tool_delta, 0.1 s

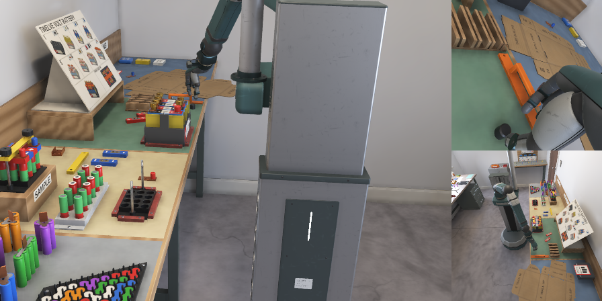R -108 552 1947, 0 100 0, -50 0 87, 20, tips 16 22 124, 15 71 125, 6 43 74. Base. Camera 1431, 1 37 93, 100 -4 0

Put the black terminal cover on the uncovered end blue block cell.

R500498515500500500499t500500500i500500500m500500500
